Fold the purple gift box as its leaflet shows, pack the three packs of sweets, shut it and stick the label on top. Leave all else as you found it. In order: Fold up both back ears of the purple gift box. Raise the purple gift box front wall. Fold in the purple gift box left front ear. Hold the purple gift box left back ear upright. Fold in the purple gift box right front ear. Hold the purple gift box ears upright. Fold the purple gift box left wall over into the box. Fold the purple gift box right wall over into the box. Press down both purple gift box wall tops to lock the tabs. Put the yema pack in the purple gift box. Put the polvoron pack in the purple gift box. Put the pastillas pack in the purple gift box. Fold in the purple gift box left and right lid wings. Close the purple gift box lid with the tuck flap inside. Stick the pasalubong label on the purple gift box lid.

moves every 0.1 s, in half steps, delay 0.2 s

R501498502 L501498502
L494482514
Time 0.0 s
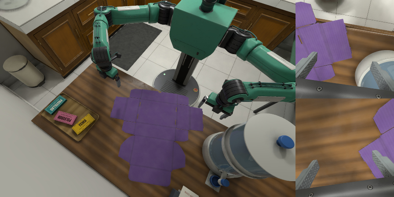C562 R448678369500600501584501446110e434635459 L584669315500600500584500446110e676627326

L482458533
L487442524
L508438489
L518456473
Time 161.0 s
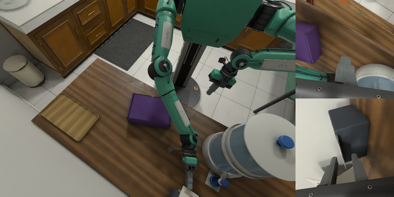C562 R548686227489516402509598515029e521637359 L582660338472593476594521473000e685586329

R497496499500500500497
hold
R498496505
hold
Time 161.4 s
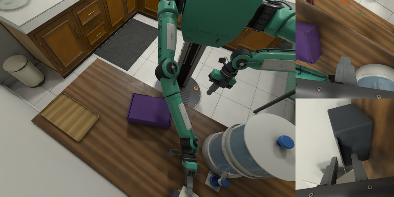C562 R548686224489516402509598515026e525638359 L583660338472593476594521473000e685586329

R500496504500500500474
hold
hold
hold
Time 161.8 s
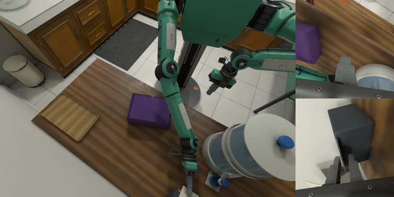C562 R548684224489515402509599514003e526638359 L583660338472593476594521473000e685586329

R503512512
R510506522e480492496
R517494536e457478494
R524478550505500496500e440466495
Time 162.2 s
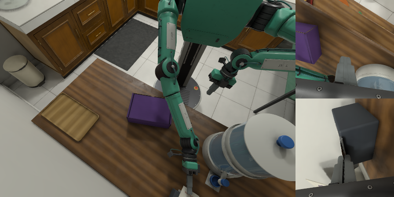C562 R548684224489514402508599513001e524637358 L583660337472593476594521473000e685586329

R520450550508500494500e433448494
R511422541512500492500e437430493
R506426531510500493500
R501458515507500497500
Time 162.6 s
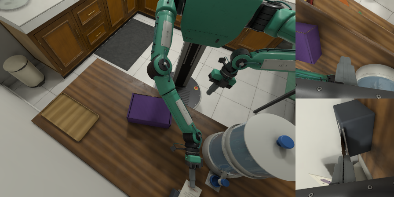C562 R552678233489518402511598516000e510626357 L583660338472593476594521473000e685586329

hold
hold
hold
R493486519500484500500 L486498498
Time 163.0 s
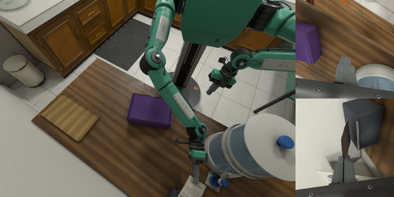C562 R552670235489522403513597521000e507622357 L583660338472593476594521473000e685586329

R487474537500468500500 L472498491499502498500
R476470547501460497500 L460498490499504498500
R479474548501460497500 L460500490
R479474552502464499500 L464500490498504501500
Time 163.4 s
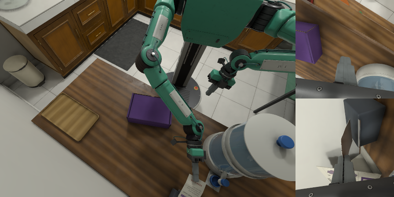C562 R550667241507523403510597523000e493618361 L578660336472593476594521471000e680586328

R479480563502470499500e420484541 L468498489
R467484580500480500500e417484549 L465498488499502498500e464494490
R458492593500488500500 L465498488499502498500e465492492
R451496601 L464498489497504499500
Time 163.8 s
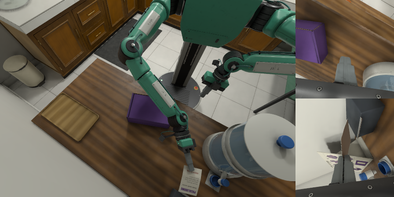C562 R547663251525523406505597525000e475613370 L572660333472593476593521470000e674586326

R452498603 L466500490
R451496606500500500500 L466498490500502500500
R452498603e434496570 L468498489500504500500
R452498603e434494576 L468500489
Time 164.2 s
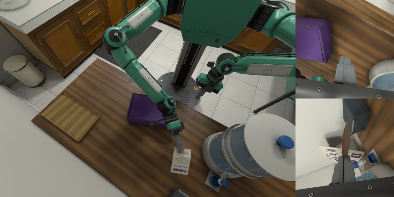C562 R537663272528524407505596526000e458612384 L564660331472593476593519468000e666585324

R453496605e437494581 L468500489
R453498605 L468500489499502498500
R451498606500500500500 L465498488497504499500
R451500606502500499500 L466498490
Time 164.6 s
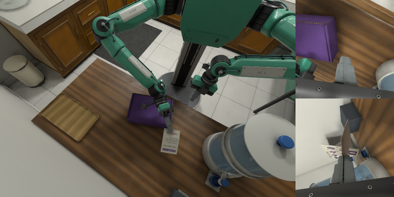C562 R527662293528524407505596526000e445610401 L557660328472593477592519466000e660586323

R453498605 L468498489500504500500
R453498607e458494607 L470498488
R453498605e465496612 L467498487498502501500
R453496605 L467498487498502501500
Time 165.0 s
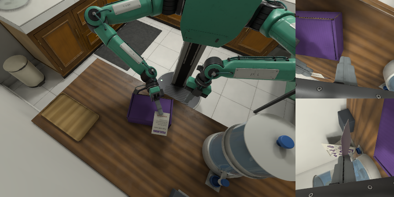C562 R515662317528524407505596527000e435611422 L549660325472593477591518463000e654587323

R455500599 L468498489499504498500
R462512583501500502500 L470500488
R473520555 L471500490498502501500e470502501
R487518528 L482500491498502501500
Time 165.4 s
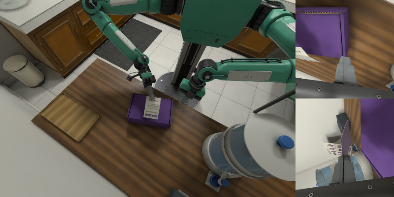C562 R507662335528524407505596527000e431611447 L542660323473593477591517461000e647588323

R495506509
hold
hold
hold
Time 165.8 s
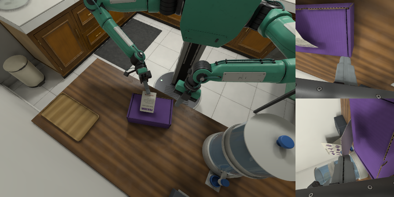C562 R503665340528525407504596527000e430612452 L539660321473593477590517460000e644588323

hold
R503496501
R504496500
hold
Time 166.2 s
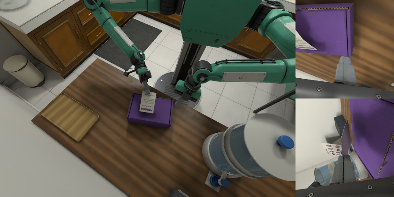C562 R503665340528525407505596527000e430612452 L539660321472593477590517460000e644588323

hold
hold
R502514490
R500530478
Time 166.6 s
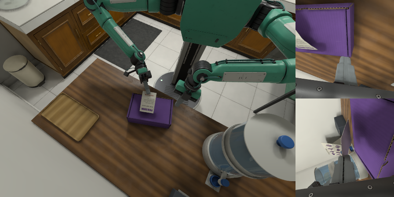C562 R504665340528525407505596527000e430612452 L539660321472593477590517460000e644588323

R500534478
R500530487e503508470
R502526499
R503524507
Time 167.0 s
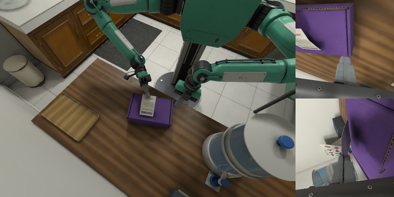C562 R503671336528525407505596527000e431615446 L539660321472593477590517460000e644587323

R504524513502500499500
R504522513
R503522512
R504520509 L496500502
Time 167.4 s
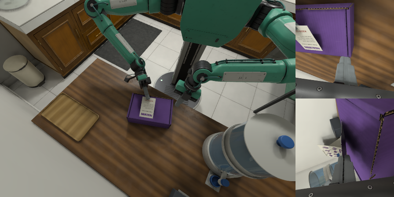C562 R504676337528525407505596527000e431617445 L539660321472593477590517460000e644587323

R503512507 L465514501502508499500
L428530499502518499500
R501500502 L408540498504522498500
R501500502 L406540498504522498500e409542513
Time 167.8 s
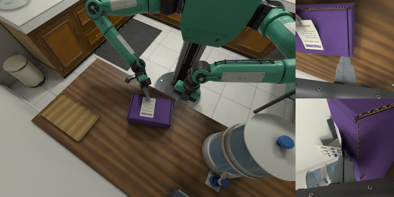C562 R504680338528525407505596527000e431618444 L531664321472594479588517455000e637591323

L411540499502522499500
L414538501500522500500
L424540503500516500500
L438538505500508500500
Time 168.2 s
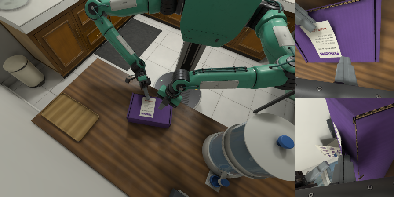C562 R504680338528525407505596527000e431618444 L514671320471595486581517444000e620600326

L459536506
L476532505
L490528503e480516510
R504496503500500500510 L499522503
